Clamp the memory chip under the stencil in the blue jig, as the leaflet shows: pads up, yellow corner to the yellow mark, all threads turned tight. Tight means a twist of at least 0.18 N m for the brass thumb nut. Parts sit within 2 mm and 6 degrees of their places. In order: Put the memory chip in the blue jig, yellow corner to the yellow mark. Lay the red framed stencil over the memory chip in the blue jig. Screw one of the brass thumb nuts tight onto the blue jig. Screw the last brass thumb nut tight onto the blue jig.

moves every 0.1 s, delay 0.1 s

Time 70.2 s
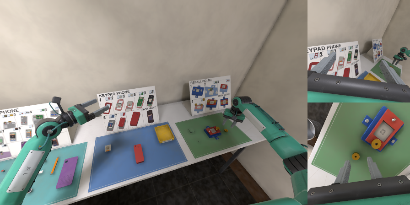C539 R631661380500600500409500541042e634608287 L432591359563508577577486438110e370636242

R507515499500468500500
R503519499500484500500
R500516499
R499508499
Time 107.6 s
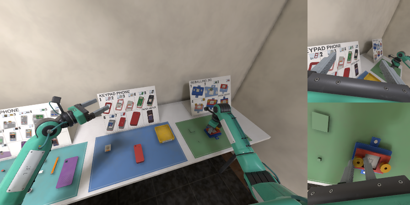C539 R601668374500600501576499565024e608637284 L432591359563508577577486438110e370635243

R496500497499491500507
R495500497499472501500
R497499499500453501500
R495499500500443501500
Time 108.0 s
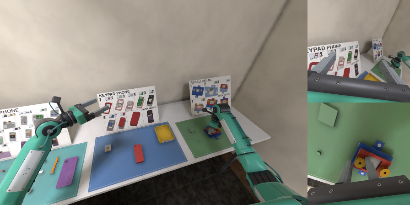C539 R600669373500600500555500583032e610636283 L432591359563508577577486438110e370635242

R495499499500442500500
R496498499499441500500
R498498498499441501500e520480504
R499498499499441501500
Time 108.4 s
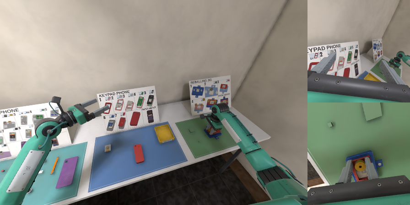C539 R598669374501600500473500596031e618629284 L432591359563508577577486438110e370635243

R500499499500443501500
R500499500500442501500
R500499499500442500500
R500498499500442500500
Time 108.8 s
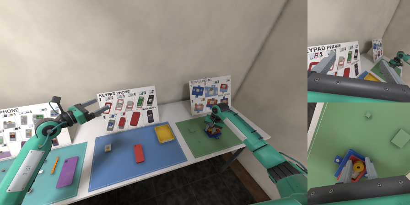C539 R598669374500600500410500543031e625621285 L432591359563508577577486438110e370635243

R500498499500443500500
R500498500499442500500
R499499500499442500500
R498499500500442501500
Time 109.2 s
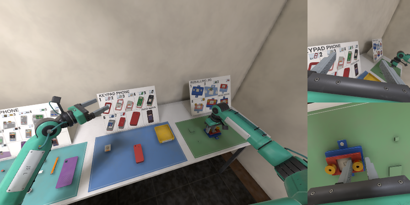C539 R598669374501600500408500462031e630615286 L432591359563508577577487438110e370635243

R498498499500442501500
R498498499500442500500
R498498499500443500500
R498498498500442500500
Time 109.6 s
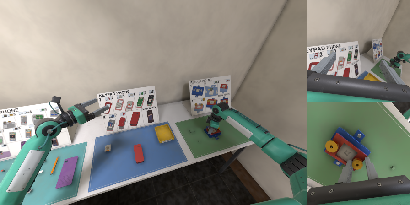C539 R598669374500600500468500405031e633610287 L432591359563508577577486438110e370635243

R499498498499446500500
R499499499500465500500
hold
R500499499500498500500
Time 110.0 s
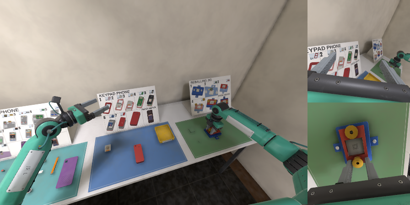C539 R598669374500600500529500404031e634606288 L432591359563508577577486438110e370635243

hold
R500499499
R500499498500501500486
R500499499500503500500
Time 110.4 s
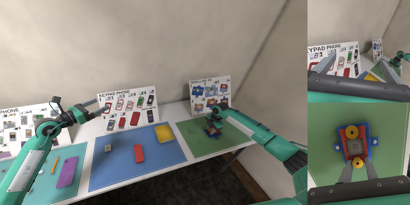C539 R598669374500600500530500404031e634606288 L432591359563508577577486438110e370635243

R500499499500508500500
R500499498500525500500
R500499499500542500500
R500499499500550500492
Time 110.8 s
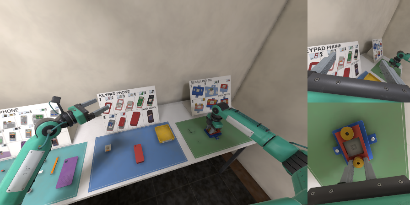C539 R598668374500600500505500400024e634607287 L432591359563508577577486438110e370635242

R500499499500552500500
R500499498500552500500
R500499498500552500500
R500499498500552500500
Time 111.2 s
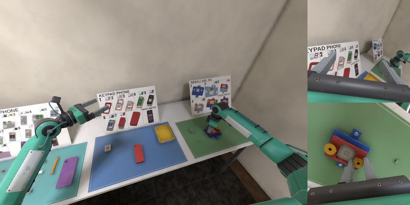C539 R598668375500600500435500424024e632611287 L432591359563508577577486438110e370635242

R501499498500552500500
R501499497500552499500
R501499497500553499500e492510500
R501499497500553500500
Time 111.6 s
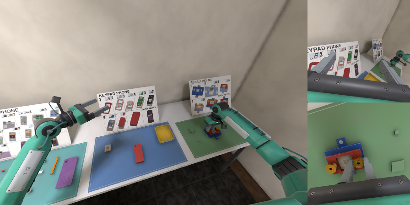C539 R599668375500600500401500489024e629616286 L432591359563508577577486438110e370635242

R500500496500551500500
R500500496500545500500
R500500496500538500500
R499500496499535500500
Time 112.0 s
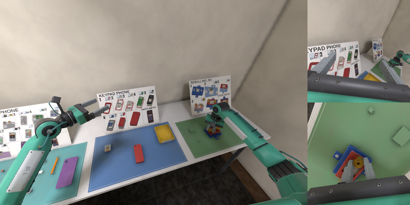C539 R600669375500600501416500554024e626620285 L432591359563508577577486438110e370635242

R499500496499535500500
R499500496500534500500
R499500496500535500500
R499500496500534500500
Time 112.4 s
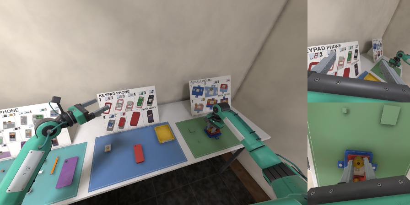C539 R600668375501600500453500588024e622624285 L432591359563508577577486438110e370635242

R499500496500534500500
R498500496500534501500e490509500
R498500496500535501500
R498500496500535500500
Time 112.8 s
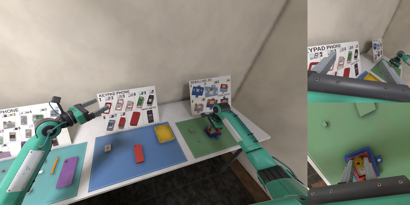C539 R600669374500600500501500600024e619629284 L432591359563508577577486438110e370635242

R498500496500534500500
R498500496500534500500
R498500496500534500500
R498500496500535500500
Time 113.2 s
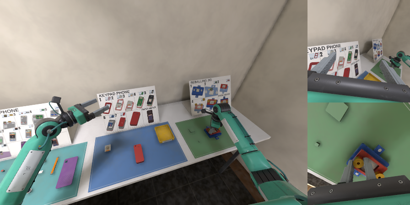C539 R600669374500600500548500587024e613633283 L432591359563508577577486438110e370635242

R498500496500533500500
R498500497500520500500
R498500497500507500500
hold
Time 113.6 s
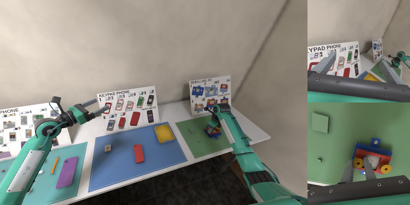C539 R600669374500600500577500564024e608637284 L432591359563508577577486438110e370635242

hold
R500499499
hold
hold
hold
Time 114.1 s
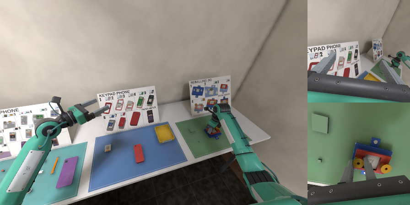C539 R600669374500600500577500564024e607637284 L432591359563508577577486438110e370635243

R499499498500497500510
R498500497500491500507
R498500498499473500500
R499499500499454500500
R498499501500444501500
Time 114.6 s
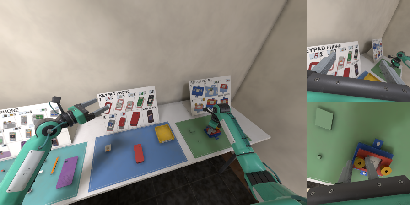C539 R600669373500600500564500577032e609636284 L432591359563508577577486438110e370635243

R498499501500442501500
R498499500500442500500e521480503
R499499499500442500500
R500499499500442501500
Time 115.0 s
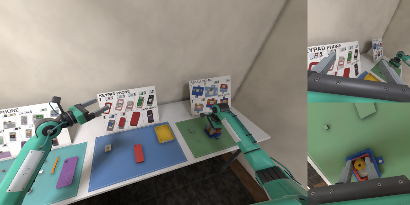C539 R599669374501600500486500599031e618629284 L432591359563508577577486438110e370635243

R500499499499442501500
R500499499500443500500
R500499499500442500500
R500499499500442500500
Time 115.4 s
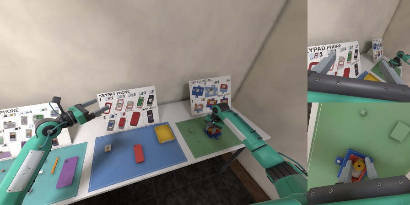C539 R599669374500600500416500555031e625621285 L432591359563508577577486438110e370636243

R500499499499442500500
R500499499499442500500
R500498500500442500500
R500498500500442501500
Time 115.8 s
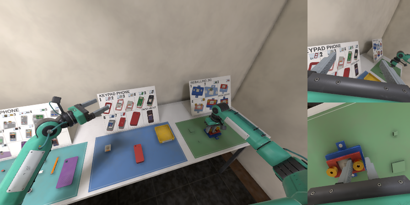C539 R599669374500600499404500473031e630615286 L432591359563508577577486438110e370636243

R499498499500442501500
R500498499500442500500
R500499499500442500500
R500499499500442500500
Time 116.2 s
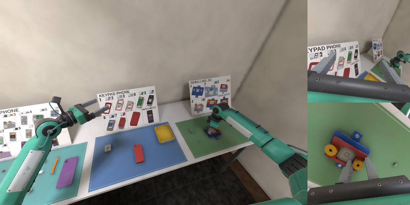C539 R599669374500600500457500410031e633610287 L432591359563508577577486438110e370636243

R500498499500446500500
R500498499500466500500
R500499499500487500500
hold
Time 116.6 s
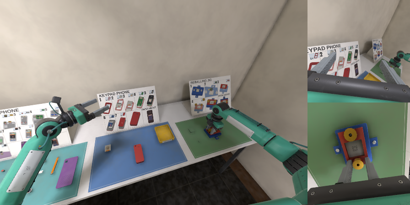C539 R599669374500600500526500404031e634607288 L432591359563508577577486438110e370635243

hold
R499499499500504500486
R499499499500509500500
R500499498500525500500
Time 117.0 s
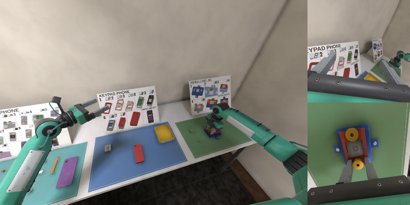C539 R599669374500600500527500404024e634607288 L432591359563508577577486438110e370635242

R500499498500542500500
R500499498500551500492
R500499498500552500500
R500499497500552500500
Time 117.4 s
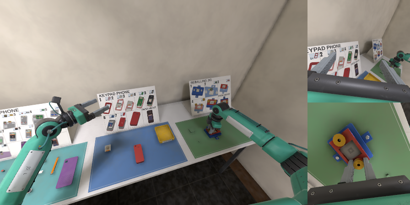C539 R599669374500600500476500403024e633609287 L432591359563508577577486438110e370635242

R500499497500552500500
R500499497500553500500
R499499497500553499500
R499499497500553499500
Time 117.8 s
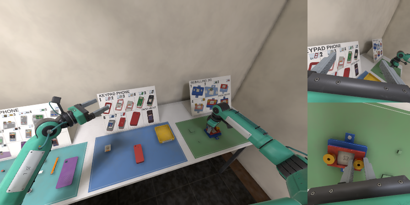C539 R599669374500600500416500446024e631614286 L432591359563508577577486438110e370635242

R499499497500552500500
R499499497500552500500e492511499
R499499497500551500500
R499499497500546500500
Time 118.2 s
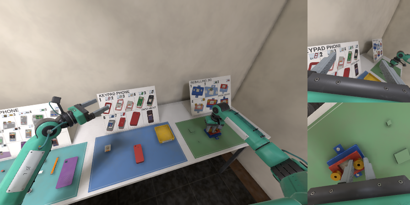C539 R599669374500600500402500518024e628618285 L432591359563508577577486438110e370635242

R499499497500539500500
R499499497500535500500
R499499497500535500500
R499499497500535500500
